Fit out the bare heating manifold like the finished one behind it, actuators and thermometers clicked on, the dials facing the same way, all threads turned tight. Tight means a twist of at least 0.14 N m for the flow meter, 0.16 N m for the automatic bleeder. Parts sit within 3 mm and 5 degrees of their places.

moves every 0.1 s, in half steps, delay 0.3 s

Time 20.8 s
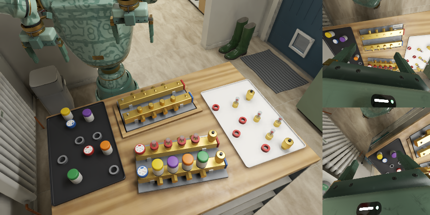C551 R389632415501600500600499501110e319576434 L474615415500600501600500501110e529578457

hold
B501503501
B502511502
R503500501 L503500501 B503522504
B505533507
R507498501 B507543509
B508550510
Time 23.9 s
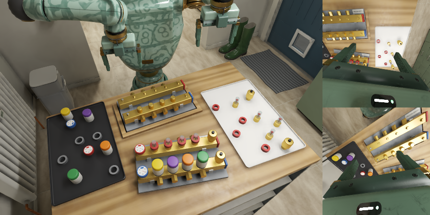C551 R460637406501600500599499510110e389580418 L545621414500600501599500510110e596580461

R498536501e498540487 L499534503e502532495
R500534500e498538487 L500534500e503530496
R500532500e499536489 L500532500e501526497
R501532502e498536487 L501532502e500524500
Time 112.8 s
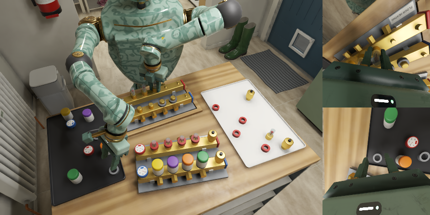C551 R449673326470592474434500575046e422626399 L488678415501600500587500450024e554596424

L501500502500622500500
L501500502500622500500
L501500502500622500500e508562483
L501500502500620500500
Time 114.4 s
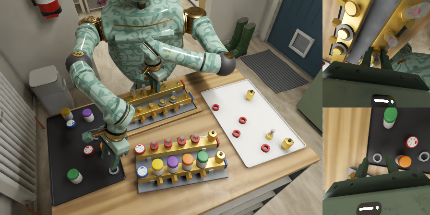C551 R449673326470592473434500575046e422626399 L489678415501600500442500581024e557642413

hold
L501500502500492500500
L501500502500450500500
L499500503500406500500
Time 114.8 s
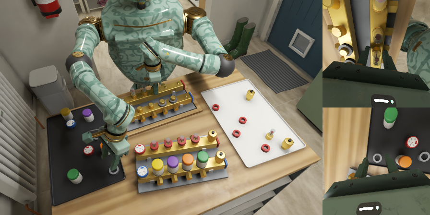C551 R449673326470592474434500575046e422626399 L488678414501600500481500598038e556643413

L499498503498384501500
L499498503498380501500
L501498502500380500500
L500498500501382502500e506452508
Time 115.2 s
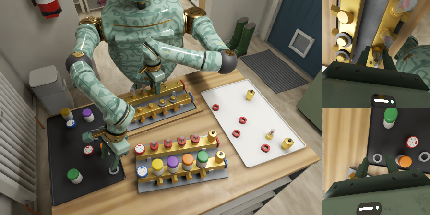C551 R449673326470592474434500575046e422626399 L488678415501600500440500580038e557639413

L500498500501382502500
L499498503500380500500
L499500503500380500500
L499498503500380500500
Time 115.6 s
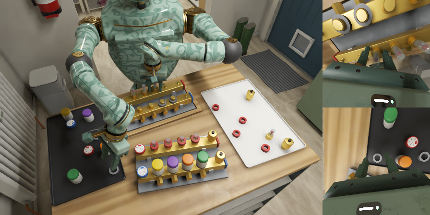C551 R449673326470592474434500575046e422626399 L488678415501600501400500505038e559627414

L501498502500380500500
L500498500500380500500
L500498500500382500500
L500498500500380500500
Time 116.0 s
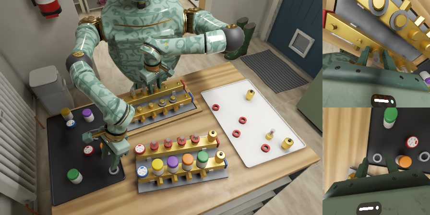C551 R449674326470592474434500575046e422626399 L488678415501600500433501426038e559616417

L501498502501380502500
L501498502501380502500
L501500502500380500500
L500500500500382500500
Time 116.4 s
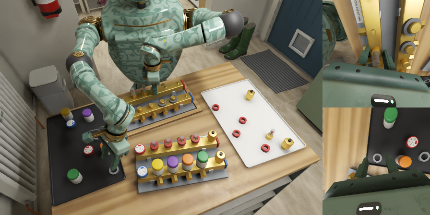C551 R449673326470592474434500575046e422626399 L488678415501600500514500401038e557604421

L498498501500382500500
L500498500500380500500
L501498502500380500500e481470520
L501498502500388500462e496492506
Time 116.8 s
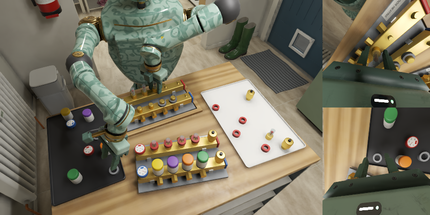C551 R449673326470592474434500575046e422626399 L488678415500600500585500448038e552593426

L503498501501428502500
L500498500
hold
hold
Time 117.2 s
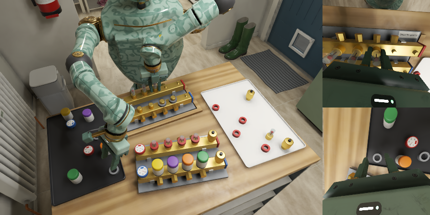C551 R449673326470592474434500575046e422626399 L488678415501600501598499520024e548586430

hold
L500498500500548500500
L500498500500594500500
L500498500500614500500
L500498500498616501500
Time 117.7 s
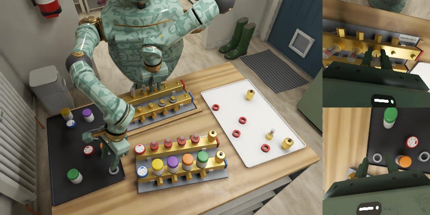C551 R449673326470592473434500575046e422626399 L488678415500600501595499531024e548586430

L498498501498618501500
L500498500500618500500
L501498502500616500500
L501498502500616500500
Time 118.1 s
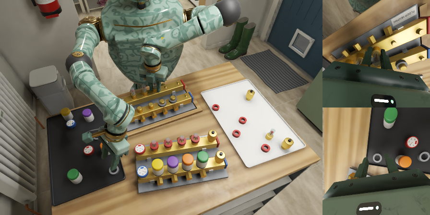C551 R449673326470592473434500575046e422626399 L488678415501600501591500458024e554596424

L501498502500616500500
L500498500500616500500
L500498500500616500500
L500498500500616500500
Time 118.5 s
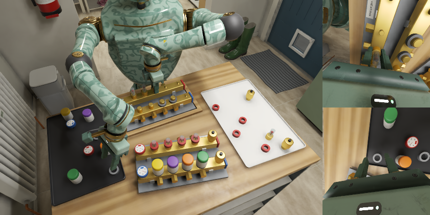C551 R449673326470592474434500575046e422626399 L488678415501600501528501404024e558607419

L500498500500616500500
L500498500501616502500
L500498500501616502500
L500498500498616501500e498556492
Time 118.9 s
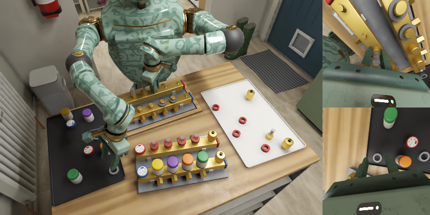C551 R449673326470592473434500575046e422626399 L488678415501600501446501416024e559618416

L500498500498616501500
L500498500498616501500
L500498500500616500500e491552495
L500498500500612500500
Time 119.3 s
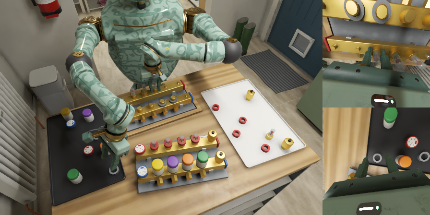C551 R449673326470592473434500575046e422626399 L488678415501600501403501475024e559629414

L500498500499590503500
L497498499499566503500
L497498499500552500500e495510498
L498498501500550500500
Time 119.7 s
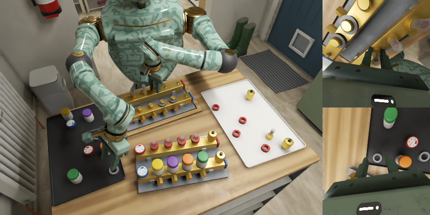C551 R449673326470592474434500575046e422626399 L489679415502600501423501564024e557639413

L498498501500550500500e497504499
L498498501500550500500e500498500
L497498499500550500500e500496500
L497498499500550500500e500494500
